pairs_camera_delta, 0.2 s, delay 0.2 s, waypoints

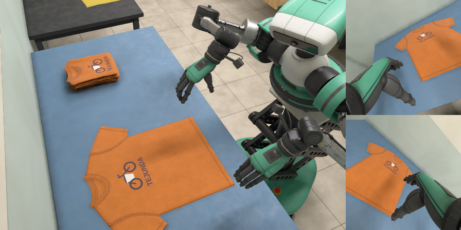R 87 -72 1046, 0 68 73, -91 31 -29, 96, tips 15 -12 123, 21 106 124, 4 106 125, -13 107 122, -28 104 102. L 250 167 918, -5 51 86, 89 -37 27, 96, tips 15 12 123, 21 -106 124, 4 -106 125, -13 -107 122, -28 -104 102. Base. Camera 1753, 0 -68 -73

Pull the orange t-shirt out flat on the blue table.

R: position x=+0 y=+0 z=+0 rotation rx=-0.1 ry=+0.0 rz=+0.0 | L: position x=-43 y=-19 z=+24 rotation rx=-7.1 ry=+3.1 rz=+1.6 | base forward=+0 left=+0 turn_left=+0.0
